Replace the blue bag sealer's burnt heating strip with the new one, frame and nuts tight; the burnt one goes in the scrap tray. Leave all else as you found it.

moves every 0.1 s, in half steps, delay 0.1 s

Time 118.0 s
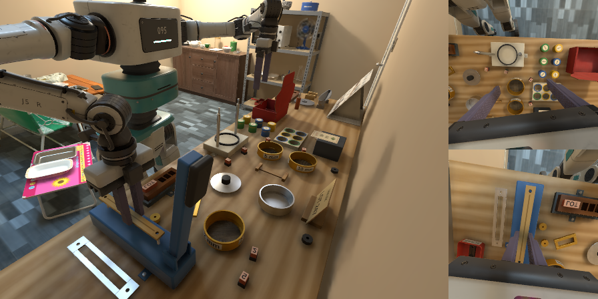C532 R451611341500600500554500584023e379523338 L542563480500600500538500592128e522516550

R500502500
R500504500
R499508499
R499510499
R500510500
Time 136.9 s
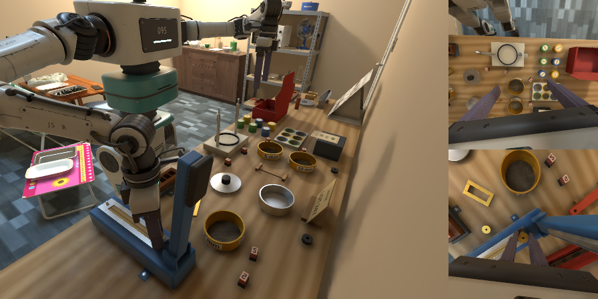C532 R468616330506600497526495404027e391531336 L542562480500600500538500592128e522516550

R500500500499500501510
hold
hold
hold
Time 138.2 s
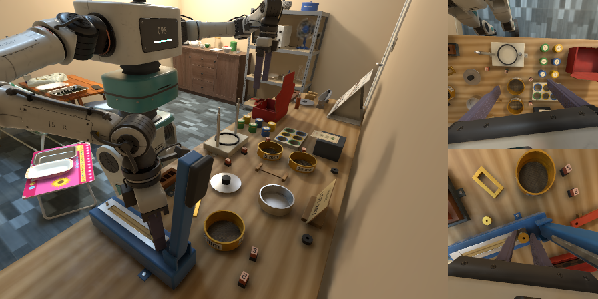C532 R468616330506600496557494418037e391531336 L542562480500600500538500592128e522516550

R499500499493392504500
R500500500493392504500
R500500500493392504500
R500500500493392504500
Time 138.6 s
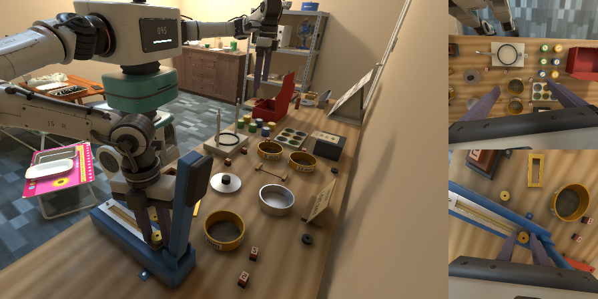C532 R468616330506600496599494488037e391531336 L542562480500600500538500592128e522516550

R500500500493392504500
R500500500494394506500
R500500500494394506500
R500500500493392504500e501492499
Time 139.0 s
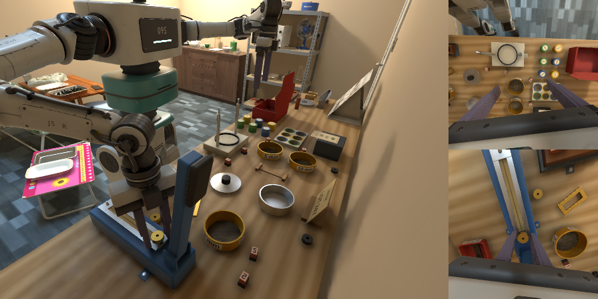C532 R468616330506600496576498565037e391531336 L542562480500600500538500592128e522516550

R500500500493392504500
R500500500493392504500
R500502500494392503500
R500500500494392503500
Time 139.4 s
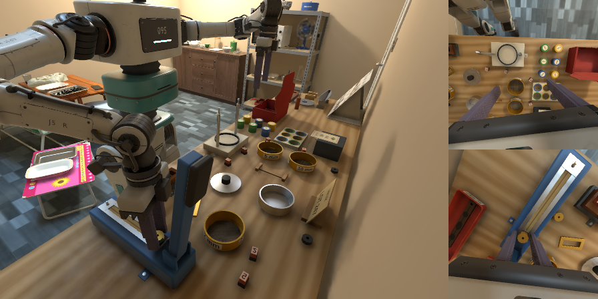C532 R468616331506600496504504600037e391530336 L542562480500600500538500592128e522516550

R499500499493392504500
R499500499493392504500
R500500500493392504500
R500500500493392504500
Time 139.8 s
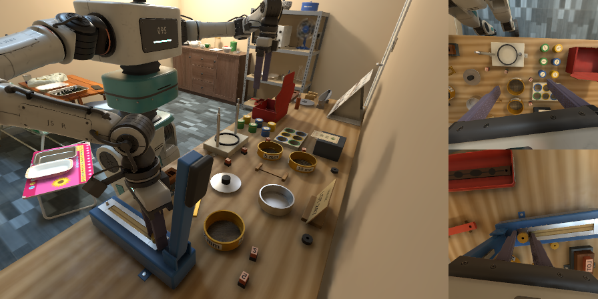C532 R468616330506600496429507570037e391530336 L542562480500600500538500592128e522516550

R500500500493392504500
R501500499493400504500
R501500499497438503500
hold
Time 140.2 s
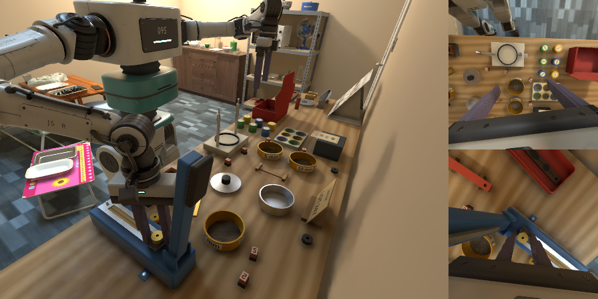C532 R468616330506600496400506496037e391530336 L542562480500600500538500592128e522516550

hold
hold
R501498501500500500487
hold
R500500500
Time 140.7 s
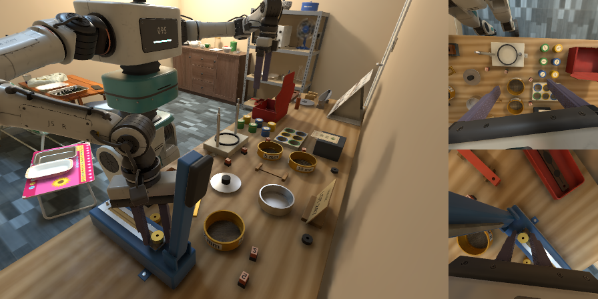C532 R468616330506600497401505487037e391530336 L542562480500600500538500592128e522516550

hold
hold
hold
R500500500501526499500
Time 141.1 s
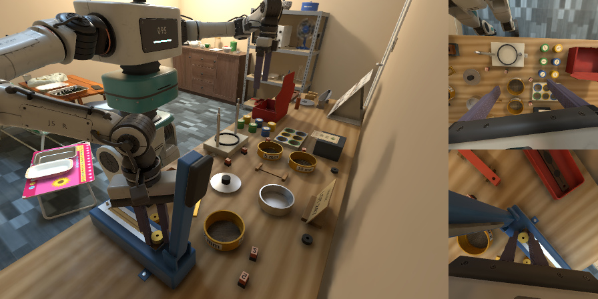C532 R468616330506600497401505487028e391530336 L542562480500600500538500592128e522516550

R500500500503570497500e500492500
R500500500504598496500
R500500500506606494500
R500500500506608494500
